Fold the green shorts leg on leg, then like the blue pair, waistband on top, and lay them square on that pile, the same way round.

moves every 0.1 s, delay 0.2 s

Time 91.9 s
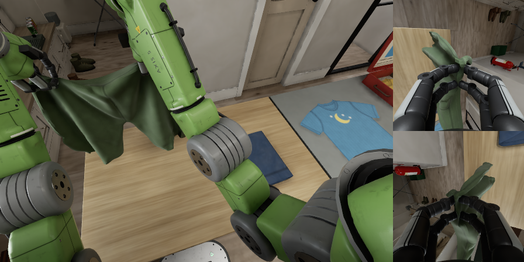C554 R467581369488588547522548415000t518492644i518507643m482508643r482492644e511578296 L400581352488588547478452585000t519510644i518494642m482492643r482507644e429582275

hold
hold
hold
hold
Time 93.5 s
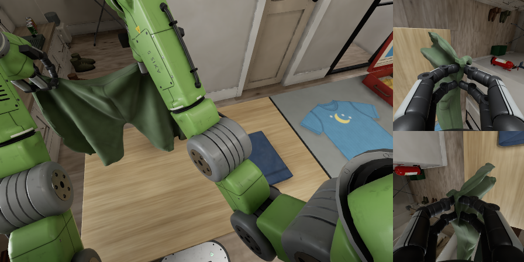C554 R467581369488588547522548415000t518492644i518507643m482508643r482492644e511578296 L400581352488588547478452585000t519510644i518494642m482492643r482507644e429582275

hold
hold
hold
hold
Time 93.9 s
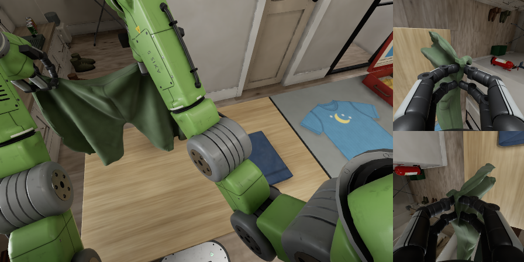C554 R467581369488588547522548415000t518492644i518507643m482508643r482492644e511578296 L400581352488588547478452585000t519510644i518494642m482492643r482507644e429582275

hold
hold
hold
hold
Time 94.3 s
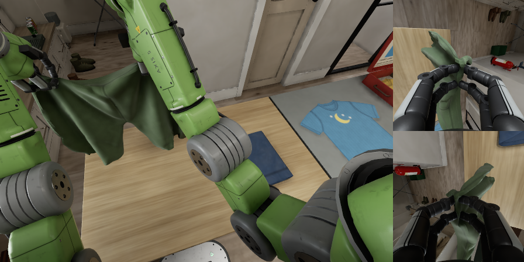C554 R467581369488588547522548415000t518492644i518507643m482508643r482492644e511578296 L400581352488588547478452585000t519510644i518494642m482492643r482507644e429582275

hold
hold
hold
hold
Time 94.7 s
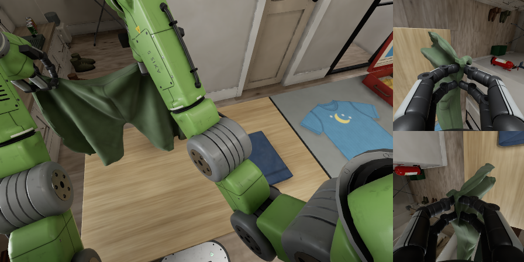C554 R467581369488588547522548415000t518492644i518507643m482508643r482492644e511578296 L400581352488588547478452585000t519510644i518494642m482492643r482507644e429582275

hold
hold
hold
hold
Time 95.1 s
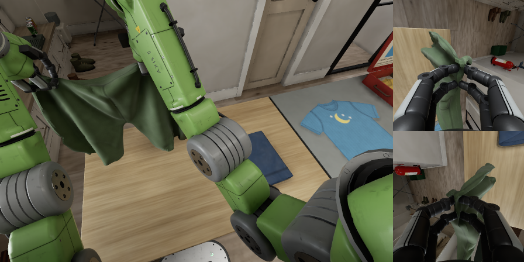C554 R467581369488588547522548415000t518492644i518507643m482508643r482492644e511578296 L400581352488588547478452585000t519510644i518494642m482492643r482507644e429582275

hold
hold
hold
hold
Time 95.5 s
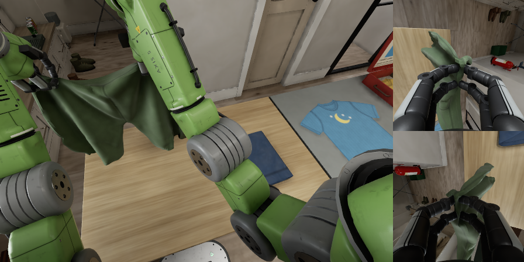C554 R467581369488588547522548415000t518492644i518507643m482508643r482492644e511578296 L400581352488588547478452585000t519510644i518494642m482492643r482507644e429582275

hold
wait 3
R501499505501500500500 L501499505501500501500
R500499512503500500500 L499499512503500502500
R499499520505500500500 L498500520504499503500
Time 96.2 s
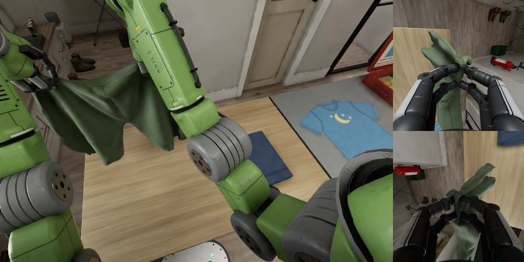C554 R467581369488588547522548415000t518492644i518507643m482508643r482492644e511578296 L400581352488588547478452585000t519510644i518494642m482492643r482507644e429582275

R498500526506501500500 L497500525505499503500
R497500530507501500500 L497500529506499504500
R497500531508501500500 L496500531507499504500t500470481
R497500531509500500500 L496499531508500504500
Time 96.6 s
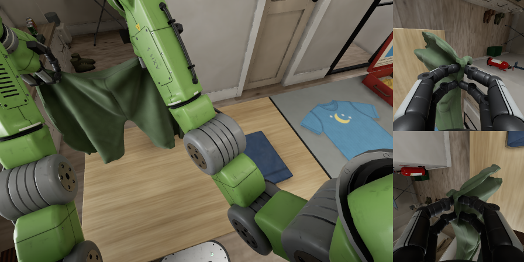C554 R466581377489585552521553418000t518491644i518507643m482508643r482491644e508579300 L398581360485585551480447582000t519510644i518494642m482492643r482507644e428585281

R497500530510500500500 L496499530508500505500
R497500529510501500500 L496500529508499505500
R497500528509501500500 L496501528508499505500m500539471
R497501528509500500500 L496501527508499505500
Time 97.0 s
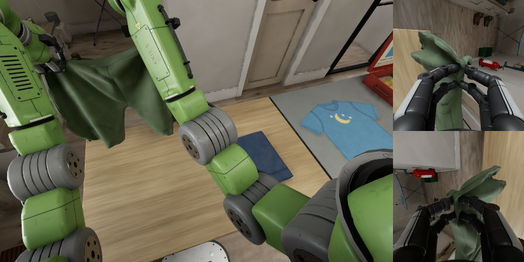C554 R464581392490579561522561424000t518491644i518507643m482507643r482491644e506582306 L395581374480579558483439577000t519510645i518494642m482492643r482507644e427588288

R497502527509500500500 L496501526508499505500
R496502526509501500500t500529481r500541469 L496502526508499505500
R496502525509501501500 L496502525508500505500
R496503524509500501500 L496503524508500504500
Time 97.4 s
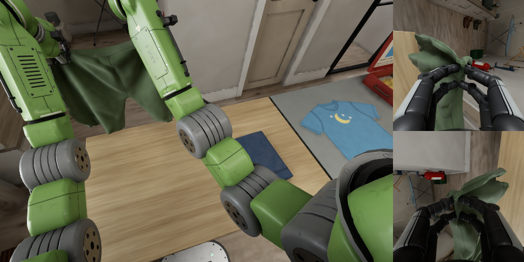C554 R462582405491571570522570432000t518491644i518507643m482507643r482491644e504583310 L393582387474571565486430570000t519510645i518494642m482492643r482508644e428591293

R495505524507500500500 L495505523507499503500
R495510525506500500500 L495509524505499503500
R495515526505500501500 L495515526504500502500
R494522525504500501500 L494522525504500502500
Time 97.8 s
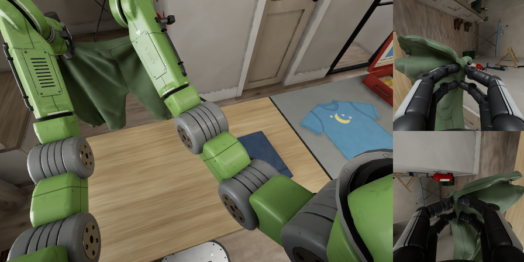C554 R459584416492563577521577439000t518491644i518507643m482507643r482491644e503584314 L390584399470563572489423563000t519510645i518494642m482492643r482508644e428593296

R495525523504500501500 L494525523504500502500
R497528518504500501500 L496528518504500502500
R498527512504500501500 L498528512504500502500
R500528505 L500528505
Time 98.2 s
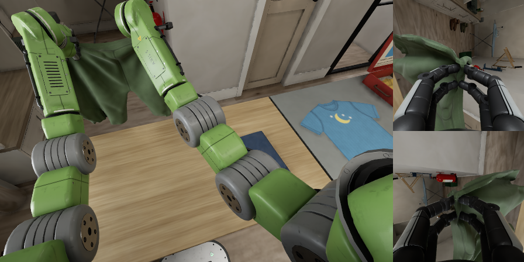C554 R456593428492559580520580443000t518491644i518507643m482507643r482491644e502584318 L387593411468559574491420559000t519510645i518494642m482492643r482508644e428594299

R501528499502499500500 L501526499
R502529497 L501528497m500539471
R502529497 L501530497
R502530497 L501532497
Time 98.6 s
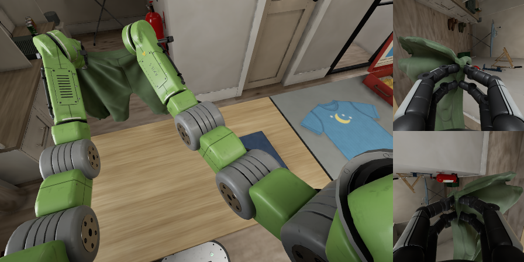C554 R455606432492556582520582446000t518491644i518507643m482507643r482491644e502590317 L386606414468556576492418557000t519510645i518494642m482492643r482508644e428600298

R502533496 L502532497r500460469
R502533496 L502532496
R503532495 L502531495
R503530495 L502530495
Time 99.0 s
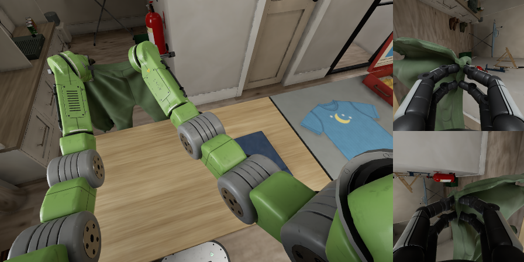C554 R455620431492556582520582446000t518491644i518507643m482507643r482491644e503597316 L386620414468556576492418557000t519510645i518494642m482492643r482508644e429607295

R503530494 L502530494
R503530493 L503530493
R503530492 L503531492
R504530490 L503530490
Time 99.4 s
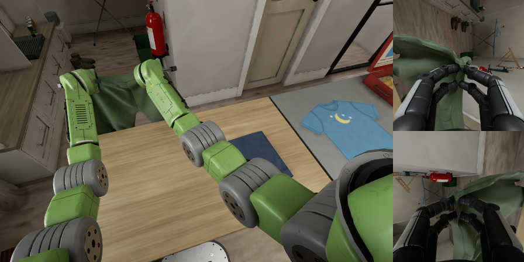C554 R455634430492556582520582446000t518491644i518507643m482507643r482491644e505604314 L387634412468556576492418557000t519510645i518494642m482492643r482508644e430613292

R504530488 L503530488
R505529486 L504529487
R505528486 L505527486
R505527485 L505526485
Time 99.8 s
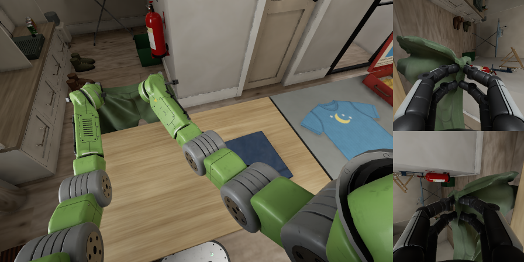C554 R456648426491556582520582446000t518491644i518507643m482507643r482491644e506610310 L387648409468556576492418557000t519510645i518494642m482492643r482508644e431620287

R505525484 L505525485
R505524483499500500500 L505524483499500500500
R506522482498500500500 L505523481498500499500
R507521479497500500500 L506522479498500499500
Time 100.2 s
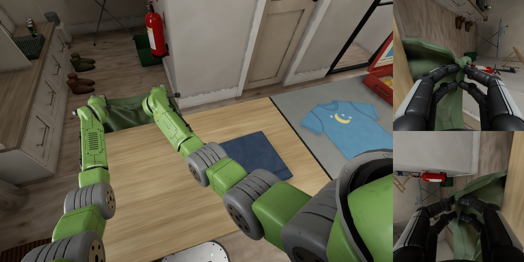C554 R458660421491556582520582446000t518491644i518507643m482507643r482491644e508617306 L389660403468556576492418557000t519510645i518494642m482492643r482508644e433626281

R507521476497500500500 L506521477497500499500
R508521474497501499500 L507520474497500499500
R508519473497501499500 L508518473497500499500
R508517472497500500500 L508517473497500499500
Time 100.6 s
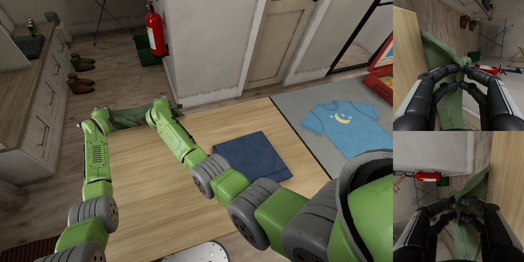C554 R460671412491560580521579443000t518491644i518507643m482507643r482491644e512624300 L391671395469559574491420560000t519510645i518494642m482492643r482508644e435631274

R508516472497500500500 L507515473497500499500
R508513473496500500500 L507513473496500499500
R508512473494500499500 L508512473494500498500
R508511473492500499500 L508511472493500497500
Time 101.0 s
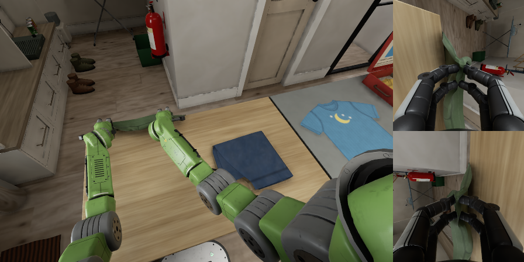C554 R463679401492563577521577439000t518491644i518507643m482507643r482491644e516631292 L394679383470563571489423563000t519510645i518494642m482492643r482508644e438637265

R508510472491500499500 L508510472492500496500
R508509471490500499500 L508510471491500496500
R508509471490500499500 L507509471491500496500
R508508470490500499500 L508508470491500496500
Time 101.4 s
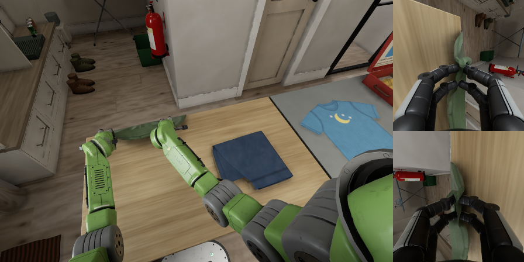C554 R466685389493572570522569431000t518491644i518507643m482507643r482491644e520634285 L397685371473571565486431571000t519510645i518494642m482492643r482508644e440639257

R509507470491500499500 L508506470491500497500
R508505472491501499500 L508505471491500497500
R507504474491501499500 L507504474492500497500
R506502479493500499500i500462472 L506503480494500498500
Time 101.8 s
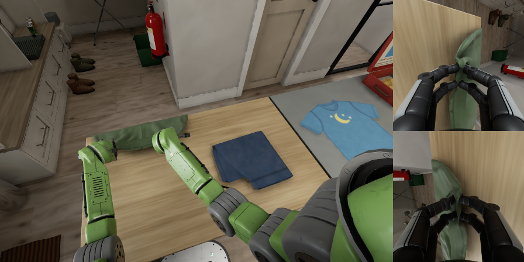C554 R469689376494581559523559422000t518491644i518507643m482507643r482491644e524636280 L400689359477581555483441579000t519510645i518494642m482492643r482508644e442640251

R505502485495500499500 L504501485496500498500
R502500492 L502500492497499499500
L501500497
hold
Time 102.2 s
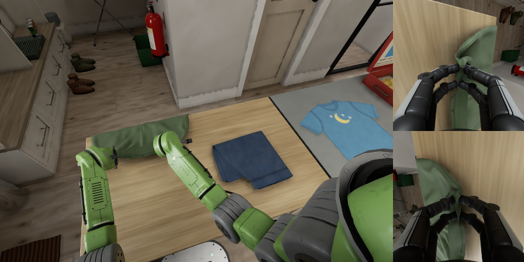C554 R472690367495586550523550417000t518491644i518507643m482507643r482491644e526637277 L403690350480586547481449584000t519510645i518494642m482492643r482508644e443641248

hold
hold
hold
hold
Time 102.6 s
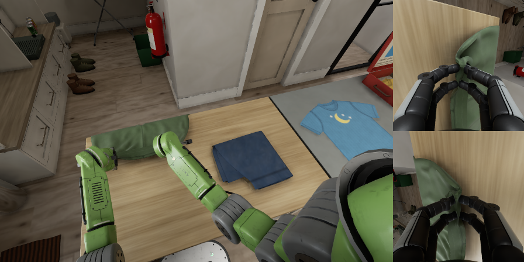C554 R472691366495587550523549416000t518491644i518507643m482507643r482491644e526637277 L403691349480587546480451585000t519510645i518494642m482492643r482508644e443641248

hold
hold
hold
hold
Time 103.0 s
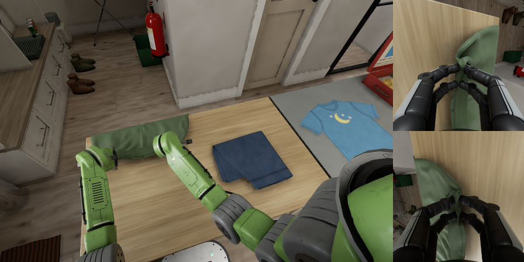C554 R472691367495587550523549416000t518491644i518507643m482507643r482491644e526637277 L403691349480587546480450585000t519510645i518494642m482492643r482508644e443641248

hold
hold
hold
hold
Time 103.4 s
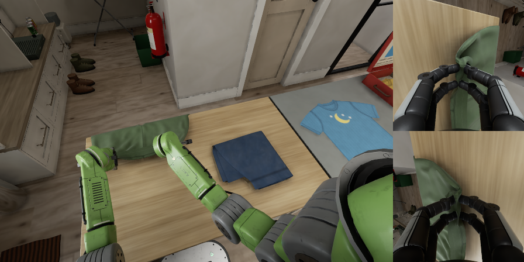C554 R472691367495587550523549416000t518491644i518507643m482507643r482491644e526637277 L403691349480587546480450585000t519510645i518494642m482492643r482508644e443641248

hold
hold
hold
hold
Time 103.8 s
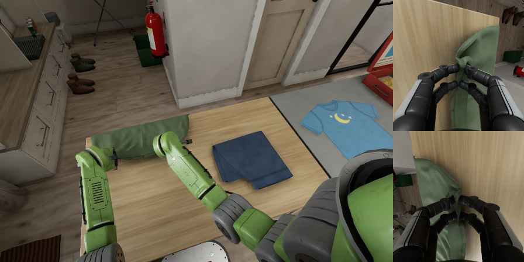C554 R472691367495587550523549416000t518491644i518507643m482507643r482491644e526637277 L403691349480587546480450585000t519510645i518494642m482492643r482508644e443641248

hold
hold
hold
hold
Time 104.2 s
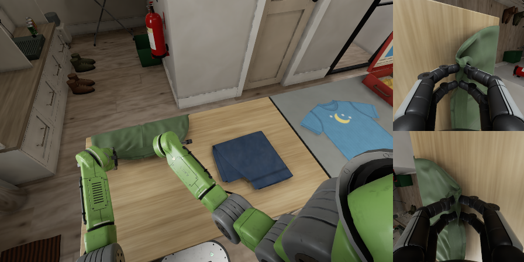C554 R472691367495587550523549416000t518491644i518507643m482507643r482491644e526637277 L403691349480587546480450585000t519510645i518494642m482492643r482508644e443641248

hold
hold
hold
hold
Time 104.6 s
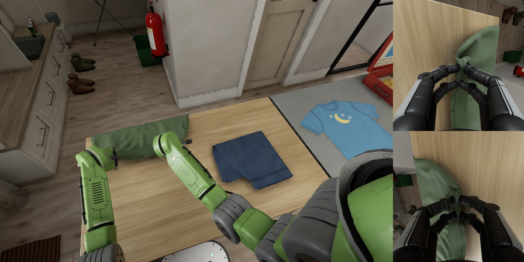C554 R472691367495587550523549416000t518491644i518507643m482507643r482491644e526637277 L403691349480587546480450585000t519510645i518494642m482492643r482508644e443641248

hold
hold
hold
hold
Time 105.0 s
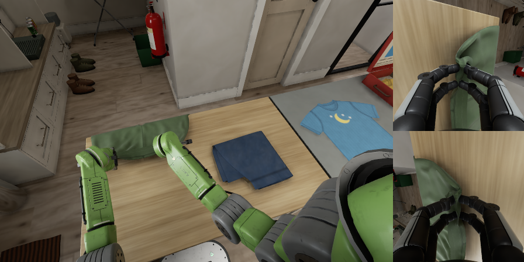C554 R472691367495587550523549416000t518491644i518507643m482507643r482491644e526637277 L403691349480587546480450585000t519510645i518494642m482492643r482508644e443641248

hold
hold
hold
hold
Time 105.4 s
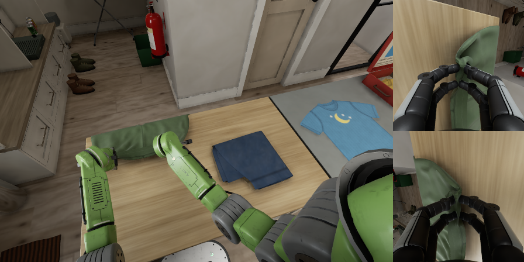C554 R472691367495587550523549416000t518491644i518507643m482507643r482491644e526637277 L403691349480587546480450585000t519510645i518494642m482492643r482508644e443641248

hold
hold
hold
hold
